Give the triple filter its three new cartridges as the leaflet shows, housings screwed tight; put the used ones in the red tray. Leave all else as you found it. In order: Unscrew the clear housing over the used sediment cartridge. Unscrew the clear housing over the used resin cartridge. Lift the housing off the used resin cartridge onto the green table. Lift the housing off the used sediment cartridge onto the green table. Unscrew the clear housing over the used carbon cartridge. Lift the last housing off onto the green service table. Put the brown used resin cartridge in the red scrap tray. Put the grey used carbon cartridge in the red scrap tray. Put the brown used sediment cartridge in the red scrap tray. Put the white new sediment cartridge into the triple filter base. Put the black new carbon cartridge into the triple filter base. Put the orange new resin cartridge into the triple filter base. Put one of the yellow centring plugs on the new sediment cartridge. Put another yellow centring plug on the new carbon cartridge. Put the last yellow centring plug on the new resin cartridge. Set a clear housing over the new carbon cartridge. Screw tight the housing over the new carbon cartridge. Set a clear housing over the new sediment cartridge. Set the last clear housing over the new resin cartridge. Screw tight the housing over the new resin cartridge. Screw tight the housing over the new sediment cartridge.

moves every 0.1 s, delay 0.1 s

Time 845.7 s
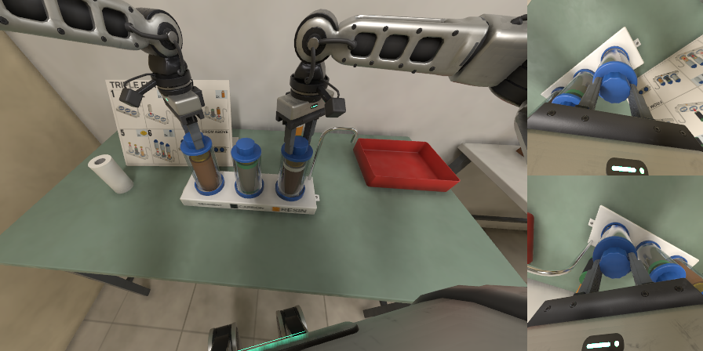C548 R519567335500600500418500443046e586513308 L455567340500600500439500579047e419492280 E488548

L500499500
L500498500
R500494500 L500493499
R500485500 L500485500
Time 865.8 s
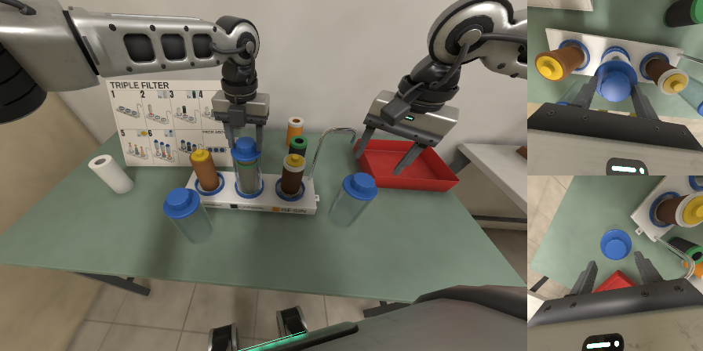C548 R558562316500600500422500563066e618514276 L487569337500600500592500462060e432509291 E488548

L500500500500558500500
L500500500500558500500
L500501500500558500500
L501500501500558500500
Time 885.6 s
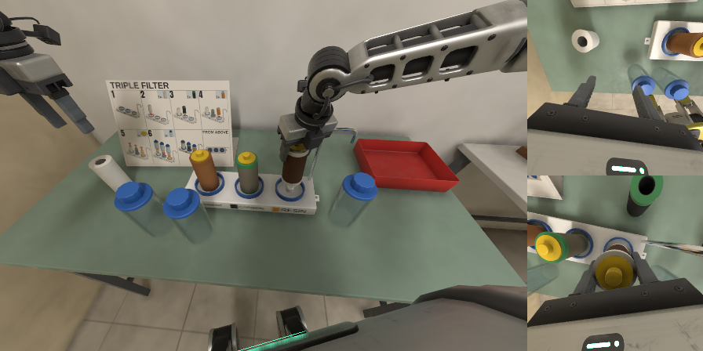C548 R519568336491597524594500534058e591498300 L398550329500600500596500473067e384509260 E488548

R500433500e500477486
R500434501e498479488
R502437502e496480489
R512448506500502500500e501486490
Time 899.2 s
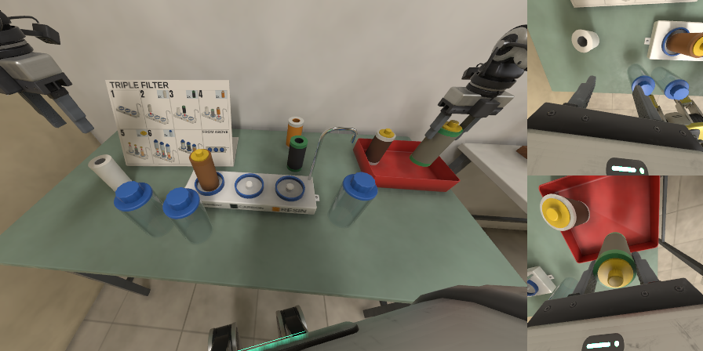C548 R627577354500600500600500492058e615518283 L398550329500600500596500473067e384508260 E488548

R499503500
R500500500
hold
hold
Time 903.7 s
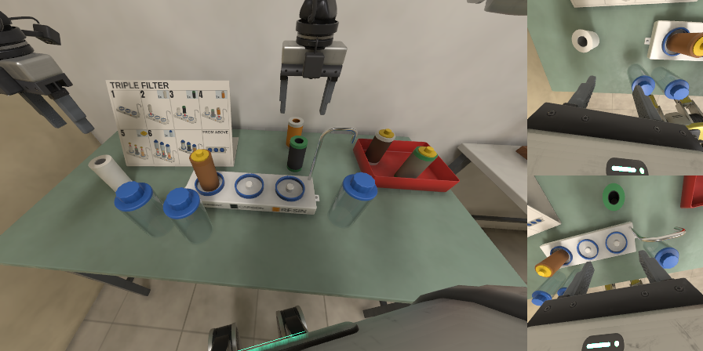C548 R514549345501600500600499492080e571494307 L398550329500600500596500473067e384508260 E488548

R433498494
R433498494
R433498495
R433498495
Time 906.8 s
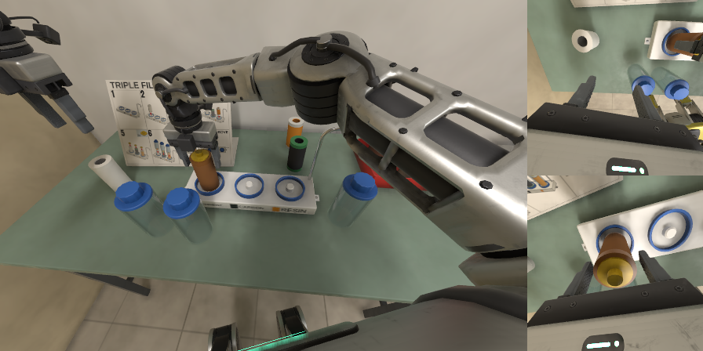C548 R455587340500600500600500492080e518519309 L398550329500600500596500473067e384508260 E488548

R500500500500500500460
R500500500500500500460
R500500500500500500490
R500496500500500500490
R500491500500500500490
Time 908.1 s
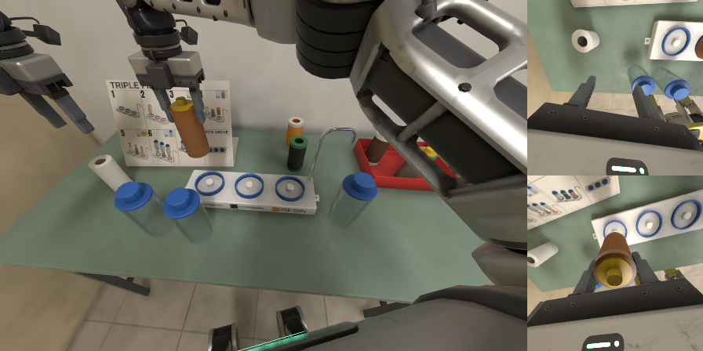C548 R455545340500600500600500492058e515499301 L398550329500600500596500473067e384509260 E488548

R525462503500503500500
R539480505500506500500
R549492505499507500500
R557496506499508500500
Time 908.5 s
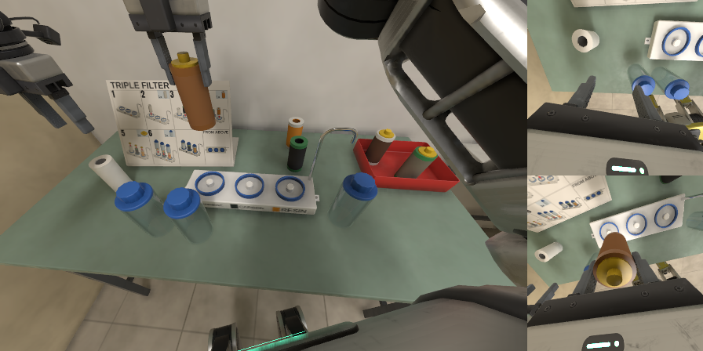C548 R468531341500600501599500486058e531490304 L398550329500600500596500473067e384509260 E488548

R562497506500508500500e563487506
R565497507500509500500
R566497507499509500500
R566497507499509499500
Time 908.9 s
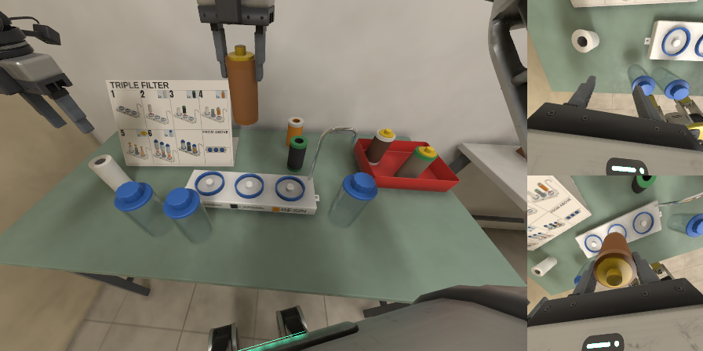C548 R495529344499600501596501473058e559487306 L398550329500600500596500473067e384508260 E488548

R565498507500509499500
R565497507500508499500
R566497507500508500500
R565497507500509500500e540505484
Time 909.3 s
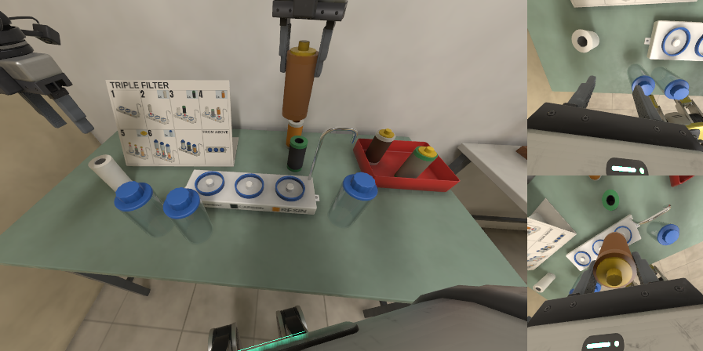C548 R524528347500600500592500461058e581489301 L398550329500600500596500473067e384508260 E488548

R565497507499509499500
R565496507500509499500
R565497507500509500500
R565497507500509500500
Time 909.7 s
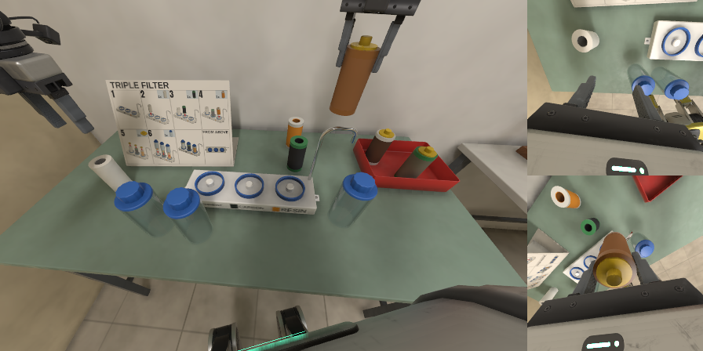C548 R553527350500600500586500448058e596493294 L398550329500600500596500473067e384508260 E488548

R565497508500509499500
R565497508500509499500e514505490
R565498507500508499500e511504491
R561501507500508499500e507504494
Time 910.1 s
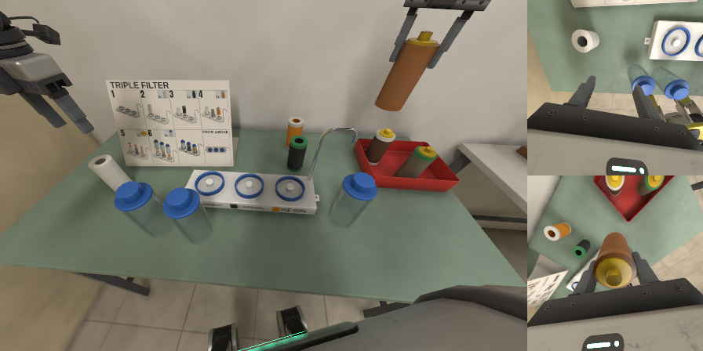C548 R582526354499600500578500437058e603496289 L398550329500600500596500473067e384508260 E488548

R555507506500508499500
R538525505501505499500
R520544503501503500500
R508557502500501500500
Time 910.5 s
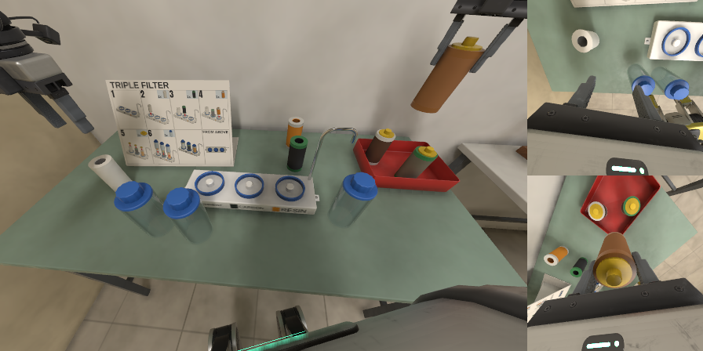C548 R602534356500600500572500430058e608502287 L398550329500600500596500473067e384508260 E488548

R502563501
R499565500
R499563500
R500555500
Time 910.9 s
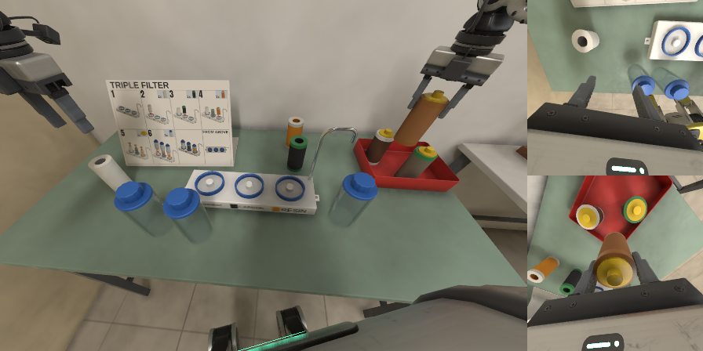C548 R603562356500600500571500430058e613513285 L398550329500600500596500473067e384508260 E488548

R500544500
R500527500
R500512500
hold
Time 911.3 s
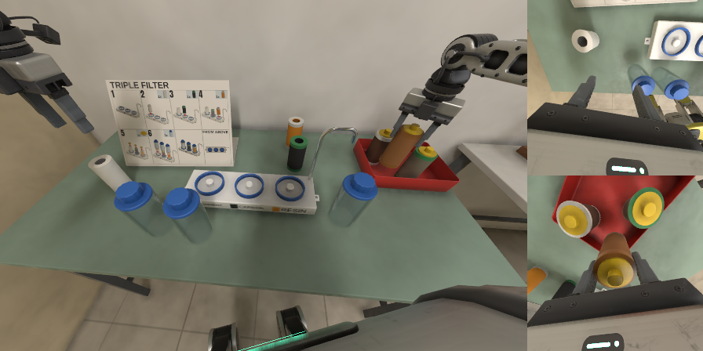C548 R603578356500600500571500430058e613517285 L398550329500600500596500473067e384508260 E488548

hold
hold
hold
R500502500
R499506500
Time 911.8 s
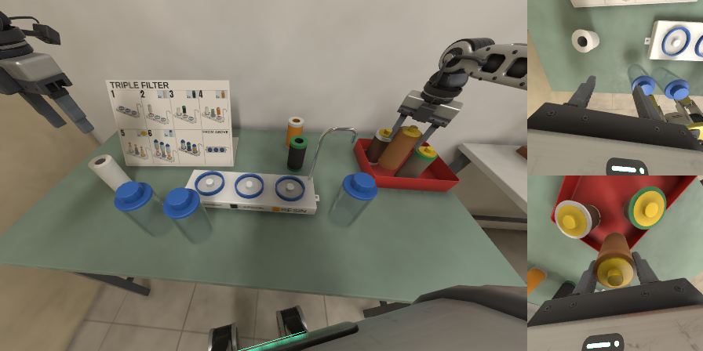C548 R603579356500600500571500430058e613517285 L398550329500600500596500473067e384508260 E488548

R500515500
R500523500
R500527500
R500528500
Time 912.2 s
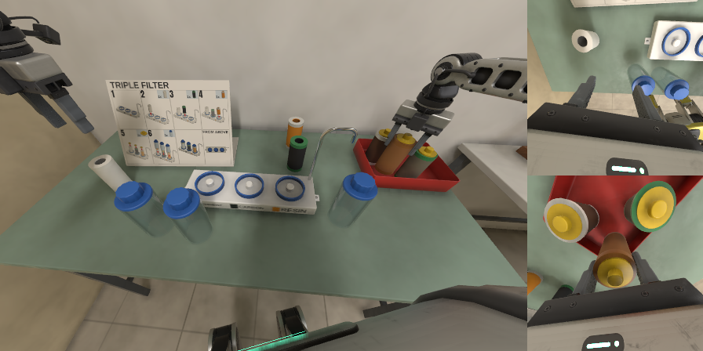C548 R603588356500600500571500430058e613519286 L398550329500600500596500473067e384508260 E488548

R500523500
R500516500
R500509500
R500504500
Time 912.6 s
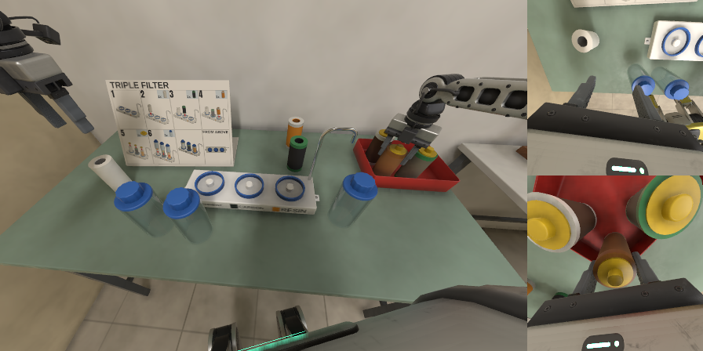C548 R603596356500600500571500430058e612522287 L398550329500600500596500473067e384508260 E488548

R500501500
R500500500
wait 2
R500500500500500500519 L498503502501498500515
L494508505502495499500
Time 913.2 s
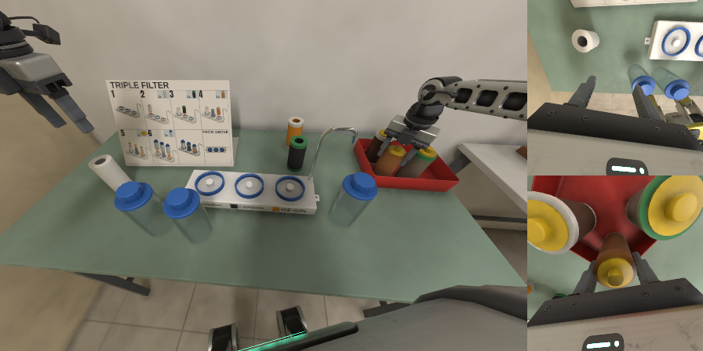C548 R603596356500600500571500430058e612522287 L398550330500600500597501474081e384509260 E488548

R500494500 L485518510504487499500
R500485500 L477528517506478499500
R500467500 L470536521507473500500
R499451498 L467540523508470501500
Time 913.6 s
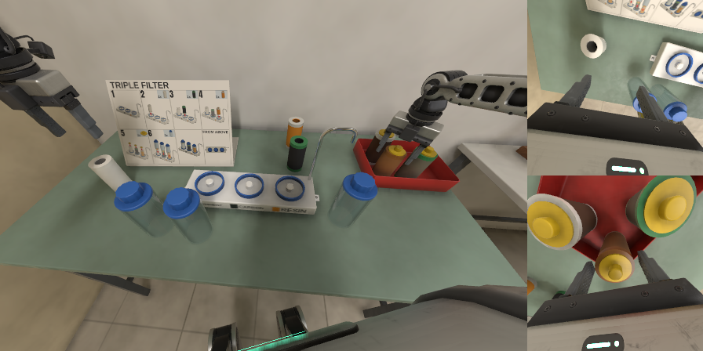C548 R603589356500600500571500430077e613520286 L389561336500600508600500504082e383514260 E488548

R493446491500496500500 L467540523508470502500
R486449482500492500500 L469539522508472502500
R478458470500487500500 L476533517506479502500
R470466459499483500500 L484526511504486502500
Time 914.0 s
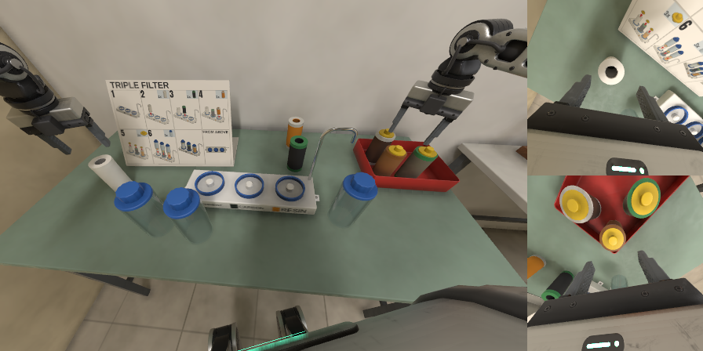C548 R598567348500600501579501439077e617517279 L376578345492598516590500543082e384521264 E488548

R465470453499480500500 L493516506503493502500
R464471452499479500500 L498508502
R464471452499480500500
R466473454499481500500 L500501500500500500500
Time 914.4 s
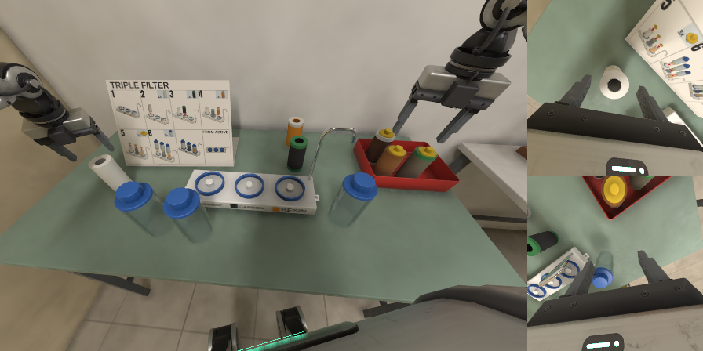C548 R582553328501600501594500465077e621519271 L374583346490598518588500548082e385523265 E488548

R472483462499484501500
R480493473498488501500
R489500485498493501500
R495504495
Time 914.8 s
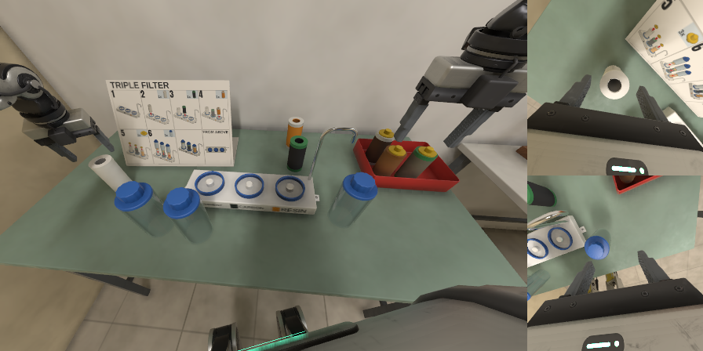C548 R574549316500600501598500482077e622519269 L374583346490598518588500548082e385523265 E488548

R498504499
R500502500500500500500
hold
hold
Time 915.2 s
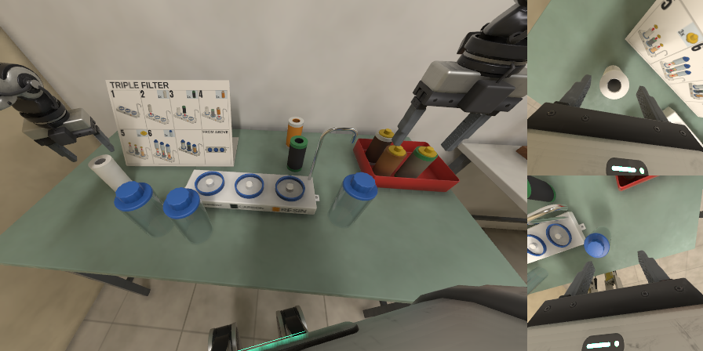C548 R573550315500600500599500483077e622520269 L374583346490598518588500548082e385523265 E488548

L500503500
L500508500
L500519500e501505501
L500528500e502508502
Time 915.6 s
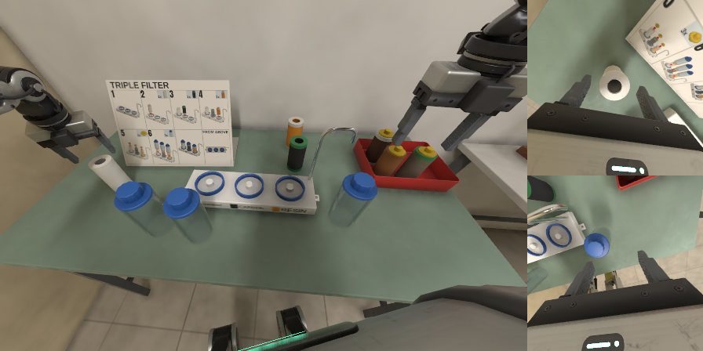C548 R573550316500600500599500483077e622520269 L374587346490598518588500548082e385525265 E488548

L500529500
L500525500
L500515500
L500507500
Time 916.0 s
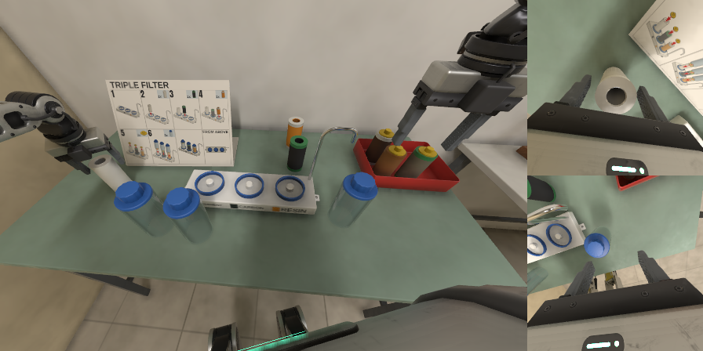C548 R573550315500600500599500483077e622520269 L374597346490598518588500548082e386529266 E488548

L500502500
hold
hold
L500500500500500500460
L500500500500500500460
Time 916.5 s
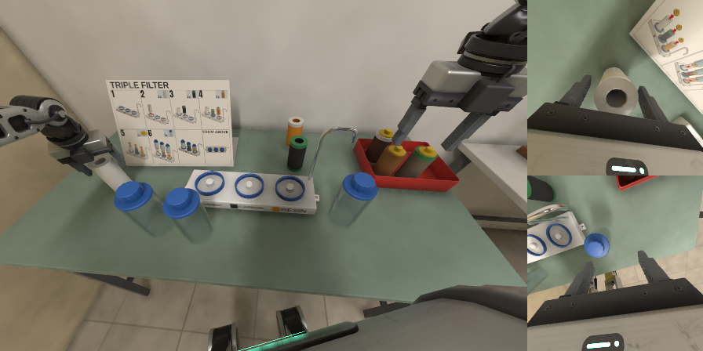C548 R573550315500600500599500483077e622520269 L374598346490598518588500548082e386529266 E488548

L500500500500500500460
L500500500500500500490
L500499500500500500490
L500494500500500500490
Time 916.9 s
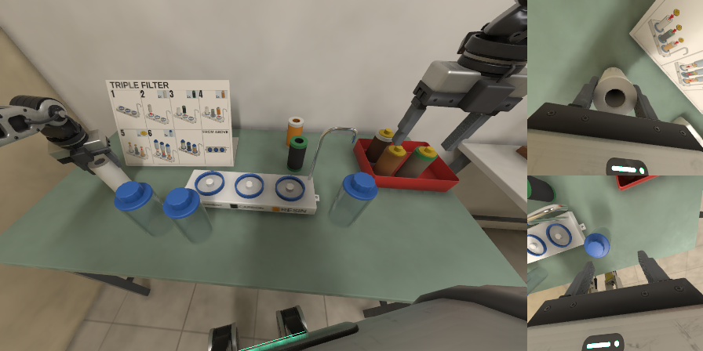C548 R573550315500600500599500483077e622520269 L374598346490598518588500548059e386529266 E488548

L501486500
L505470500500501500500
L512459499500502500500
L530465498500506500500
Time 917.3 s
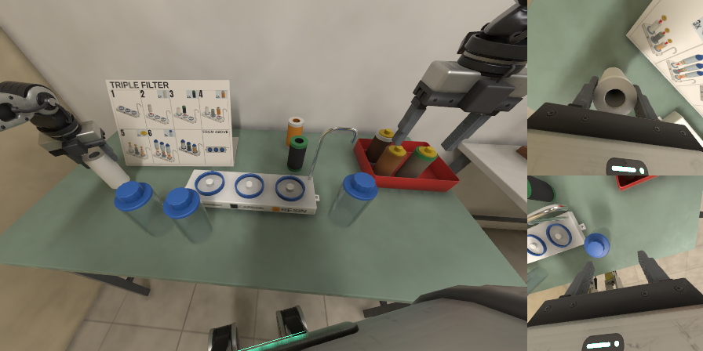C548 R573550315500600500599500483077e622520269 L377586346490598519588500547059e385524264 E488548

L547478497500510500500
L559488496499512500500
L565493496499514499500
L567495496500514499500e509492511
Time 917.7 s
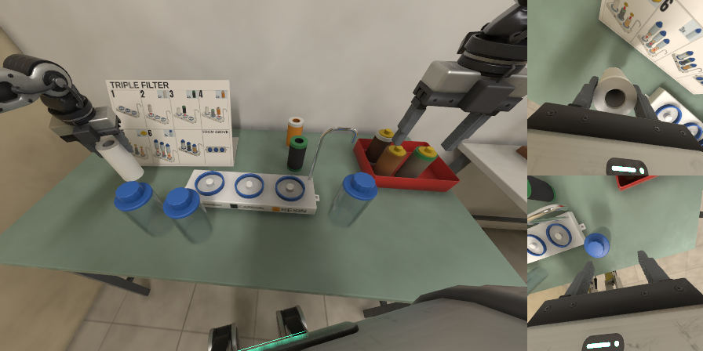C548 R573550315500600500599500483077e622520269 L401579345493598520595500530059e385520265 E488548

L566495496500514500500
L566494496500514500500
L567495495500514499500
L566495495500514499500
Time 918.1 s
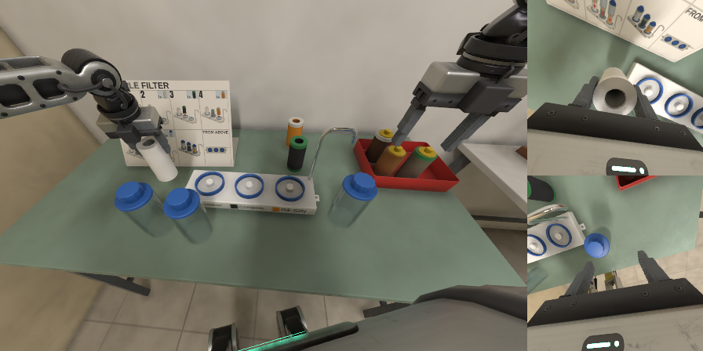C548 R573550315500600500599500483077e622520269 L430577343498598521600500510059e391517271 E488548

L563496496500513500500
L552501497499510500500
L538505497500508500500
L520506499
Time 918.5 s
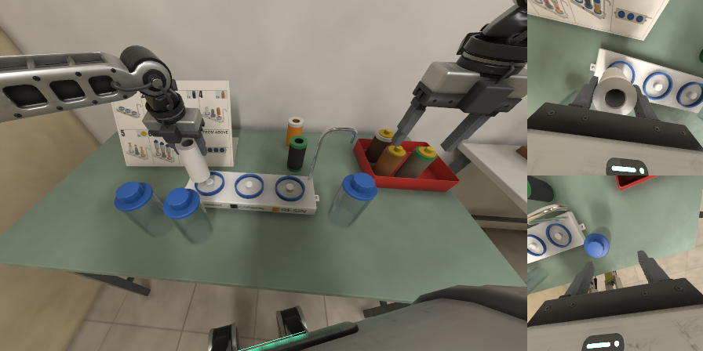C548 R573550315500600500599500483077e622520269 L453578341501598521600501493059e401517280 E488548

L506505500
L500503500
hold
hold
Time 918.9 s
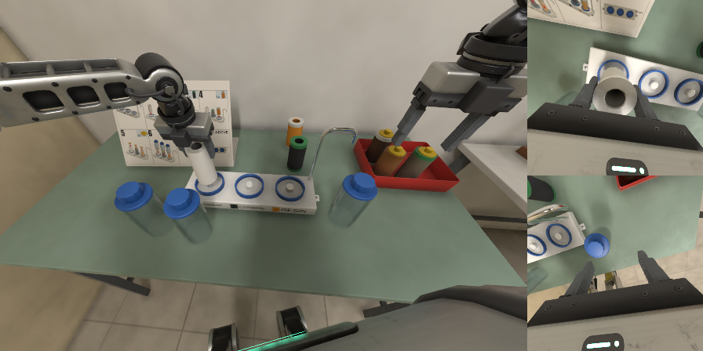C548 R573550315500600500599500483077e622520269 L455579341501598521600500492059e402518280 E488548

L500503500
L500507501
L500513501e501503501
L500517500e501504501
L500516500
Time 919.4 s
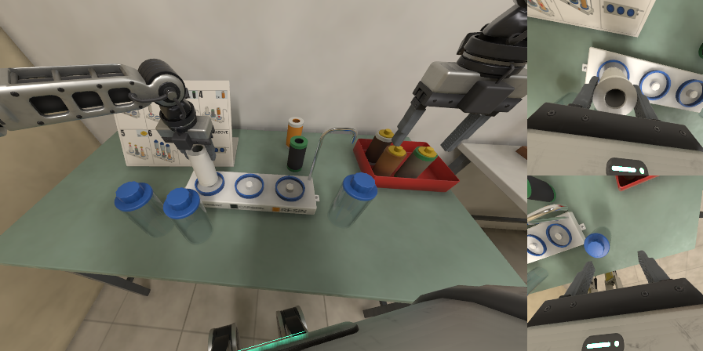C548 R573550315500600500599500483077e622520269 L455583341501598521600500492059e402519281 E488548

L500512500
L500507500
L500504500
L500502500
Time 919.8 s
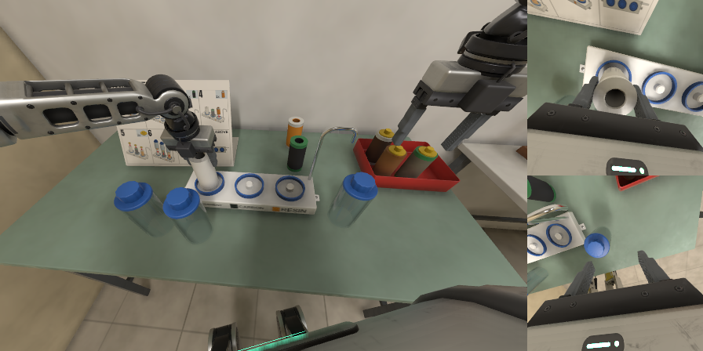C548 R573550315500600500599500483077e622520269 L455588342501598521600500492059e403521281 E488548

hold
hold
R496500505500500500504e498493503 L500501500500501500519
R490501512500499500500e494488511 L500500500
R479502526e486478524 L500494500
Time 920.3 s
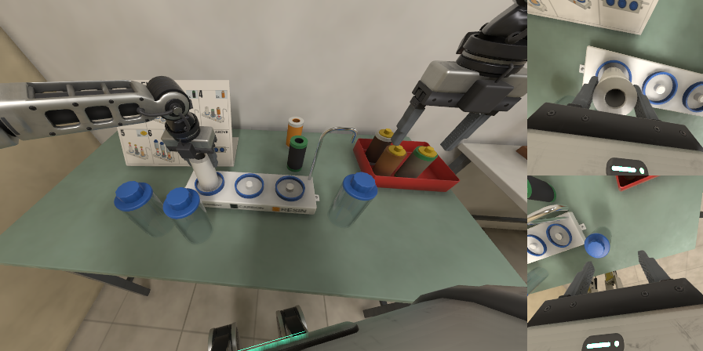C548 R572550317500600500599500483081e621517271 L455588341501598521600501492078e402521281 E488548

R468504539500498500500 L500484500
R462504547500498500500 L499465501
R459504551500498500500 L497449500499500500500
R458504552501497500500 L487446497498501500500
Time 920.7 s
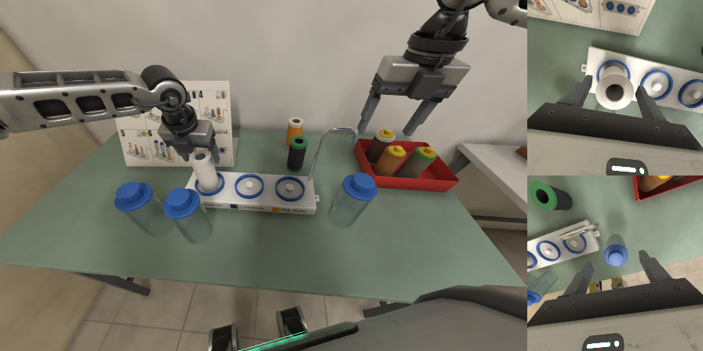C548 R558552334500600499599500486081e608506289 L455577342501598521600500492078e402515280 E488548

R458504552501497500500e451485540 L474454494497502500500
R458504552501497501500e447490537 L457466490495504500500
R459505551 L443475488494506501500
R463512546501498500500 L437480487493506501500
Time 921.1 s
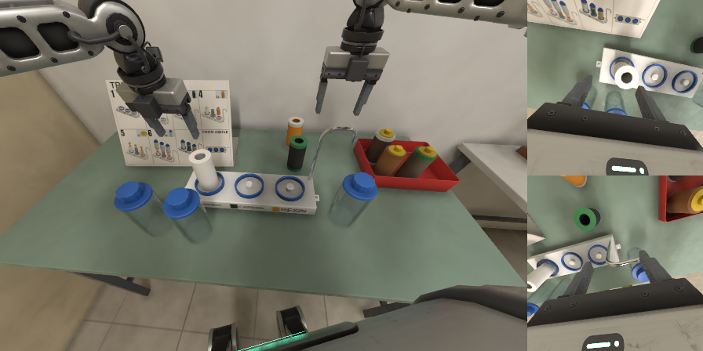C548 R540553357500600499599500490081e584502305 L440559338502599515599500487078e393509271 E488548

R469521538501498500500 L437481486493506501500
R481538524 L437481486493506501500
R492553511 L439482487493506502500
R499554503 L450489489494505502500e493495489
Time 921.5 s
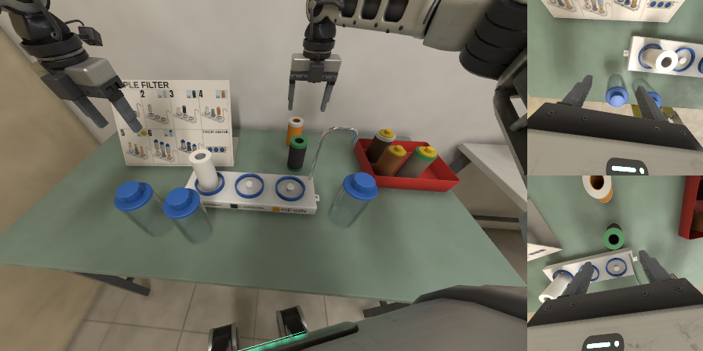C548 R529566371500600499600500492081e571510313 L412550332502600505597499478078e386508262 E488548

R500545501 L463497492496504502500
R500529500 L479503496
R500514500 L493505499
L499504500
